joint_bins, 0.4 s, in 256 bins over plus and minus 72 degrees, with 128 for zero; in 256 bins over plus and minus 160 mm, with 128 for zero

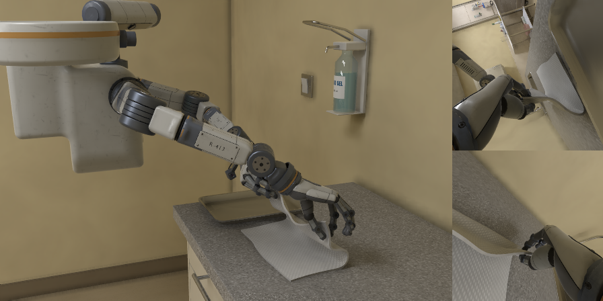R joints 55 99 -80 81 103 -17 -17, 403 -594 86, 18 -21 -96, 97 -13 21, 16, tips 20 39 124, 21 56 124, 4 84 125, -12 85 122, -27 87 109. L joints 75 -19 -103 60 -50 10 52, 385 -367 106, 59 -70 -40, 78 63 4, 13, tips 18 -40 124, 22 -56 124, 4 -80 126, -12 -80 122, -27 -82 109. Torso joints 646. Camera -112 -1451 532, 31 92 -26, 95 -32 -1

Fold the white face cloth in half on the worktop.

172 134 76 124 203 132 50 3 128 128 128 128 128 128 128 128 128 128 128 128 128 128 128 128 125 120 130 131 128 135 0 128 128 128 128 128 128 128 128 128 128 128 128 128 128 128 128
